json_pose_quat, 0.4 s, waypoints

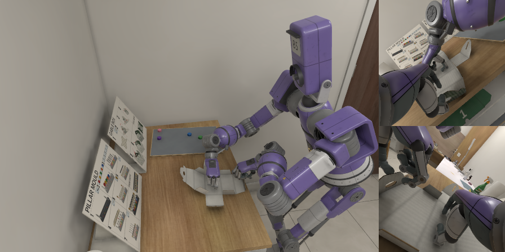R 469 -37 0, 3 14 -99, 12 98 14, 17, tips 18 22 105, 17 65 108, 6 44 74, -10 41 66. L 338 -29 34, 13 -2 -99, -98 13 -13, 9, tips 17 -30 105, 17 -65 108, 7 -44 75, -10 -40 66. Base. Camera 689 869 948, -10 -84 -54, -99 13 -3
{"right": {"position": [0.469, -0.037, 0.000], "rotation": [0.010, 0.063, 0.996, 0.069], "gripper": 0.017, "thumb": [0.018, 0.022, 0.105], "index": [0.017, 0.065, 0.108], "middle": [0.006, 0.044, 0.074], "ring": [-0.010, 0.041, 0.066]}, "left": {"position": [0.338, -0.029, 0.034], "rotation": [0.044, -0.659, 0.749, -0.050], "gripper": 0.009, "thumb": [0.017, -0.030, 0.105], "index": [0.017, -0.065, 0.108], "middle": [0.007, -0.044, 0.075], "ring": [-0.010, -0.040, 0.066]}, "base": [0.000, 0.000, 0.000]}

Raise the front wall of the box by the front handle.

{"right": {"position": [0.468, -0.037, -0.004], "rotation": [0.008, 0.066, 0.995, 0.070], "gripper": 0.020, "thumb": [0.019, 0.020, 0.107]}, "left": {"position": [0.336, -0.029, 0.027], "gripper": 0.007, "thumb": [0.017, -0.029, 0.106], "index": [0.019, -0.056, 0.108], "middle": [0.007, -0.044, 0.074], "ring": [-0.010, -0.040, 0.065]}}
